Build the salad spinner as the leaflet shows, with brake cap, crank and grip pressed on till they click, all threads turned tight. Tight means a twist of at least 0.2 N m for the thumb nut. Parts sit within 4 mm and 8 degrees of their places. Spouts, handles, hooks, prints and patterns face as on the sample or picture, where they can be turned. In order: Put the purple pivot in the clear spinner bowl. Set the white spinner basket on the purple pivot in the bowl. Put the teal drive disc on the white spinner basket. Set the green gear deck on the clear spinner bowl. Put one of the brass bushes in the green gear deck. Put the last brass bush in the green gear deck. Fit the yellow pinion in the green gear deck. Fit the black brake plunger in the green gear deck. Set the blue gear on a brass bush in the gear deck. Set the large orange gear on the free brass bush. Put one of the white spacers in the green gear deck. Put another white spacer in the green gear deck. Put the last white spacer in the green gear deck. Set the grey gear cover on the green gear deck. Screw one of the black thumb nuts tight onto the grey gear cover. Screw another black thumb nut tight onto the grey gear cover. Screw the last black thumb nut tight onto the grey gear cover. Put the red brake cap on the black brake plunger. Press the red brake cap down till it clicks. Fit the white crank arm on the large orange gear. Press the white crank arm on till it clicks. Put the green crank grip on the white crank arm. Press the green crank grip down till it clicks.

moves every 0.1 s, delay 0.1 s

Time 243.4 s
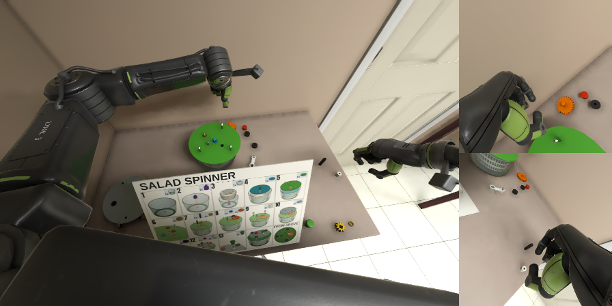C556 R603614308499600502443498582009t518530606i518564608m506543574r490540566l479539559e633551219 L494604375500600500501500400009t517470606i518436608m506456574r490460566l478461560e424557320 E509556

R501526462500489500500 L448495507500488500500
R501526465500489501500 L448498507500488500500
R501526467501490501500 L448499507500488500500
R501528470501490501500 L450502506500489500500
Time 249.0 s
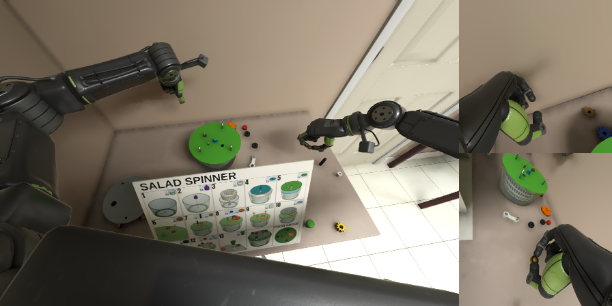C556 R569620337496600501413496549003t517534606i519559608m507545563r489543556l478542551e625553263 L454605381500600500534500406009t517470606i518435608m506456574r490460566l478461560e401555308 E509556

R452486516501498500500
R450487511501498500500e477491532
R448487507501498500500e475489530
R448488504e473490529
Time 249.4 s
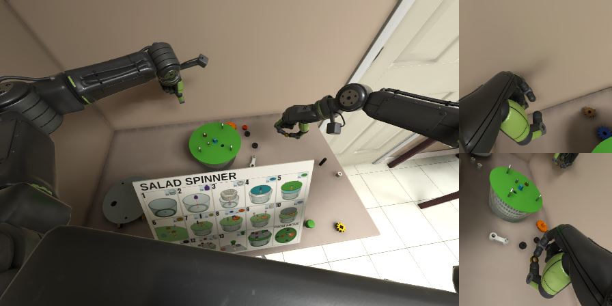C556 R549615346496600502412496547003t517534606i519559608m507545563r489543556l478542551e616550277 L454605380500600500534500406009t517470606i518435608m506456574r490460566l478461560e402555308 E509556

R448490502500498500500e471490527
R448491500
R447493498500498500500
R446493498501498501500
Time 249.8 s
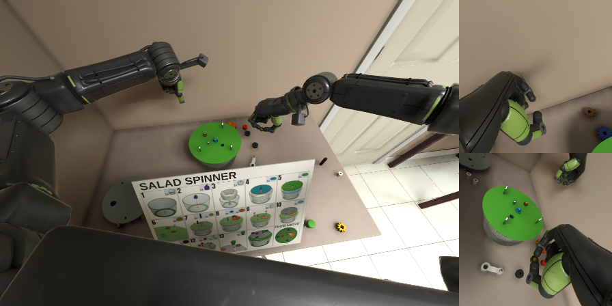C556 R526610347496600501410496544003t517534606i519559608m507545563r489543556l478542551e604544289 L454605380500600500534500406009t517470606i518436608m506456574r490460566l478461560e402555308 E509556

R447499496501498501500e463493522
R448501495500498500500
R448503494500498500500
R450507492
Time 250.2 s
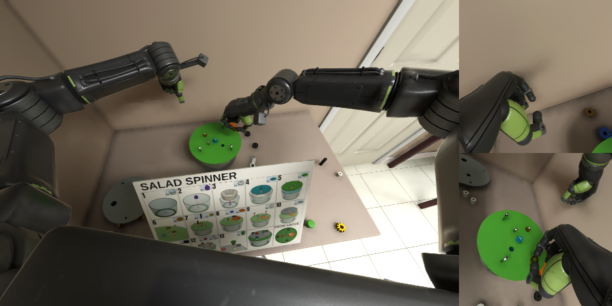C556 R503610347496600502409496541003t517534606i519559608m507545563r489543556l478542551e588542298 L454605380500600500534500406009t517470606i518435608m506456574r490460566l478461560e402555308 E509556

R458512492501498501500
R468517493e470509509
R482518496
R493514497
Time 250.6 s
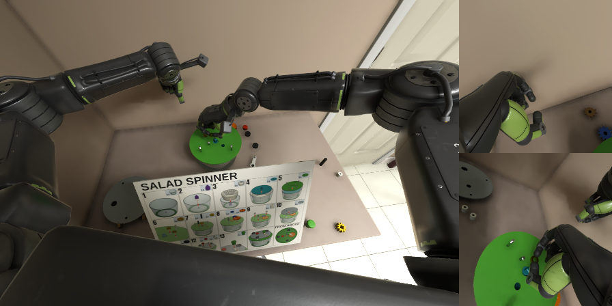C556 R484615344496600501408496539003t517534606i519559608m507545563r489543556l478542551e573544304 L454605380500600500534500406009t517470606i518435608m506456574r490460566l478461560e402555308 E509556

R499508498500500500500
Rt502508496i500493497
hold
hold
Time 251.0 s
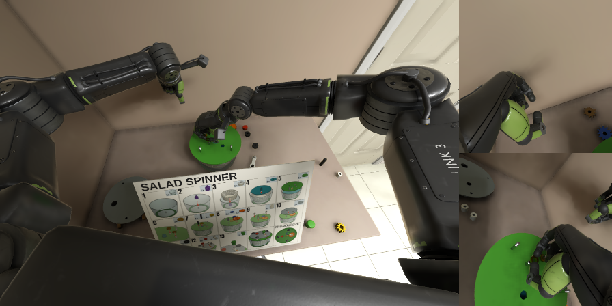C556 R482620344496600501408496539003t518534606i519559608m507545563r489543556l478542551e570547304 L454605380500600500534500406009t517470606i518435608m506456574r490460566l478461560e402555308 E509556

hold
hold
R503499498
hold
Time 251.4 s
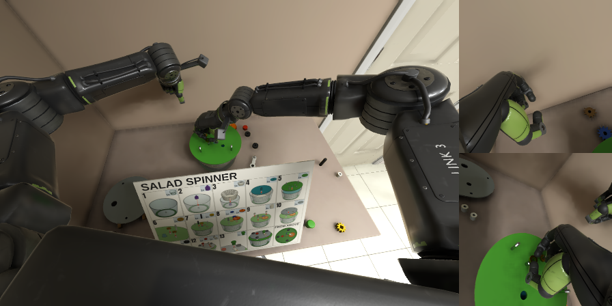C556 R482620344496600501408496539003t519534606i518559608m507545563r489543556l478542551e570547304 L454605380500600500534500406009t517470606i518435608m506456574r490460566l478461560e402555308 E509556

hold
hold
R500501500499500502500
R500504500498500505500
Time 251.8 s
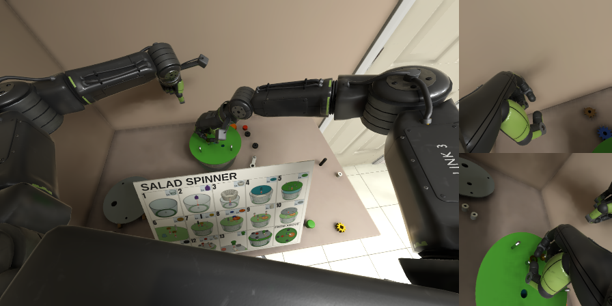C556 R482620344496600502408496539003t519534606i518559608m507545563r489543556l478542551e571546304 L454605380500600500534500406009t517470606i518435608m506456574r490460566l478461560e402555308 E509556

R501505501498500506500
R501505501498500505500
R500505500499500503500
R500505499
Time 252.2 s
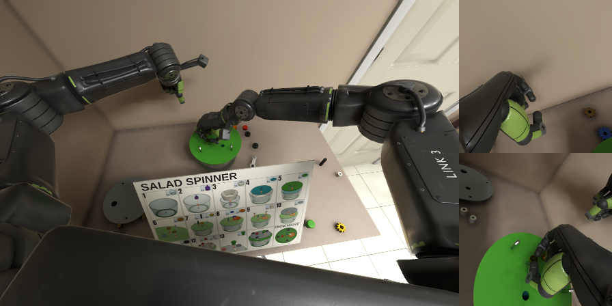C556 R482622344489599498408490539003t519534606i518559608m507545563r489543556l478542551e573553304 L454605380500600500534500406009t517470606i518435608m506456574r490460566l478461560e402555308 E509556

R500505498
R501507498
R501508498
R500505499t500506498
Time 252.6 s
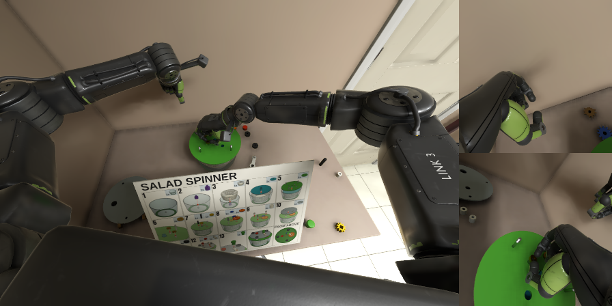C556 R482625345488599498409489539003t519534605i518559609m507545563r489543556l478542551e573555304 L454605380500600500534500406009t517470606i518436608m506456574r490460566l478461560e402555308 E509556

Rt499503499i501495497
R501500498i501496497m500500501
Rt500503499i501496498r500500501l500499501
Rm500500502
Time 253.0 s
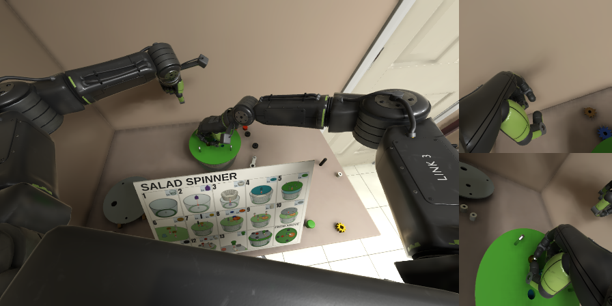C556 R482626345488599498409490539003t518534606i518559608m507545563r489543556l478542551e573556304 L454605380500600500534500406009t517470606i518435608m506456574r490460566l478461560e402555308 E509556

Rt500502499i500497499m500500501
Rt500501500i500499500m500500499r500500499l500501500
Rt500499500i500501500m500500499l500501499
Rt500496501i500503500
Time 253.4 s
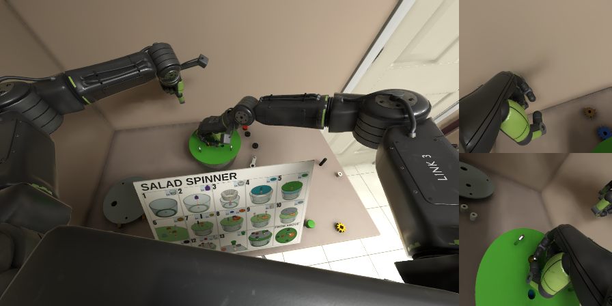C556 R482626345488599498409490539003t518534606i518559608m507545564r490542557l478541552e573556304 L454605380500600500534500406009t517470606i518435608m506456574r490460566l478461560e402555308 E509556

Rt500496500i500504500
Rt500498500m500499503r500499502l501500501
Rm500499506r501497503l501498505
R500495499m500500506r500499506l501498503
